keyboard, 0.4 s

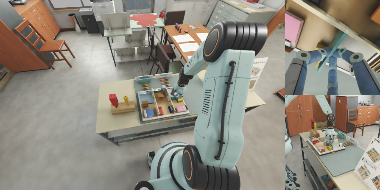R 279 688 451, 1 100 -3, -18 3 98, 1, tips 0 -12 146, 4 4 145, -6 4 144. Base. Camera 774, 0 83 56, 100 0 0

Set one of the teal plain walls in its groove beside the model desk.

> z9 thumb 0 -24 12 index 28 18 20 middle -27 16 17
